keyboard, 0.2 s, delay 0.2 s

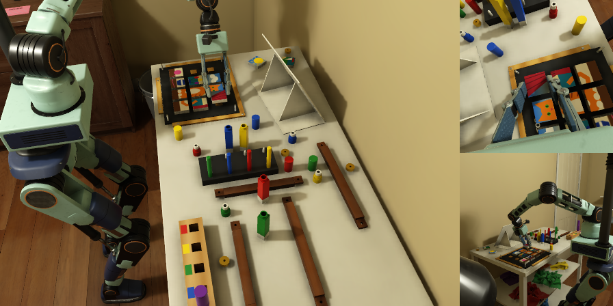R -75 869 1101, 8 87 -48, -99 0 -17, 49. Base. Camera 1730, -3 73 68, 100 4 0

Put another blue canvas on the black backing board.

> f10 x8
